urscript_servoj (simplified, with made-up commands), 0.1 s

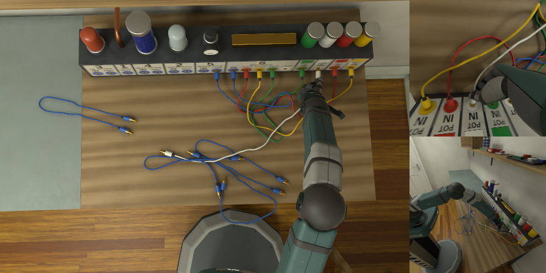R joints 4 61 77 8 -152, 784 -76 48, 87 -34 -36, -22 39 -90, 0, tips 19 41 124, 16 57 127, 6 44 72. Torso joints 710. Base. Camera 366 236 1276, 13 2 -99, 20 -98 1
servoj([0.0644, 1.0591, 1.3511, 0.1309, -2.6520])
rq_move(255)
set_thumb([0.019, 0.041, 0.124])
set_index([0.016, 0.057, 0.127])
set_middle([0.006, 0.044, 0.072])
set_torso([0.710])
set_base([0.000, 0.000, 0.0000])

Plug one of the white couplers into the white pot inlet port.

servoj([0.0563, 1.0978, 1.2596, 0.1745, -2.6449])
set_thumb([0.016, 0.056, 0.119])
set_index([0.019, 0.037, 0.120])
set_middle([0.006, 0.043, 0.068])
set_base([0.000, 0.000, -0.0003])
